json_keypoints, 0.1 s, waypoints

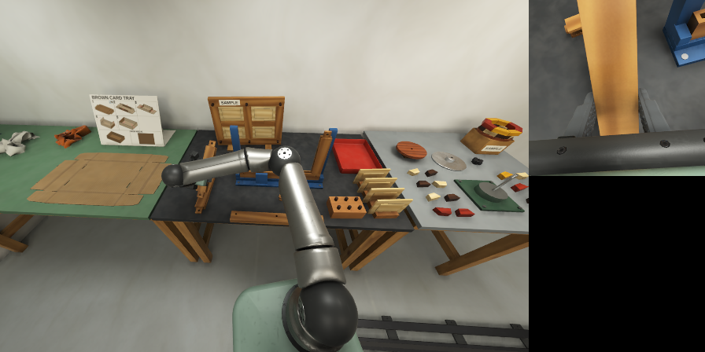R 586 323 114, 62 -19 -76, -37 -93 -7, 45. Base. Head -9 47. Camera 11 137 707, 67 -11 -73, -16 -99 0
{"arm": {"points": [512.3, 345.6, 205.4, 598.1, 353.1, 115.8, 574.4, 293.0, 111.5]}, "base": [0.0, 0.0, 0.000], "head": [-0.159, 0.819]}

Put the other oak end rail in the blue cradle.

{"arm": {"points": [489.3, 307.2, 205.6, 589.7, 306.0, 134.5, 572.0, 254.6, 131.3]}, "base": [0.1, 0.1, 0.000], "head": [-0.163, 0.819]}
